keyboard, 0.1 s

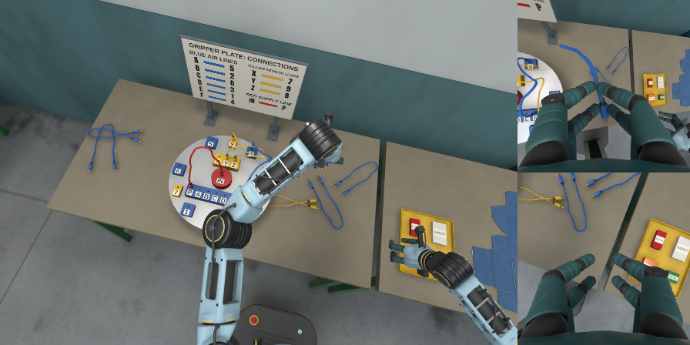R 515 922 171, -4 91 41, 99 -2 15, 23, tips 19 -19 131, 19 20 131, -19 20 131, -19 -20 131. L 241 713 391, 35 87 34, 92 -26 -28, 0, tips 19 -2 128, 19 -18 131, -19 -12 130, -19 11 130. Base. Camera 1939, 6 91 41, 100 -7 0

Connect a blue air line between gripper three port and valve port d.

-
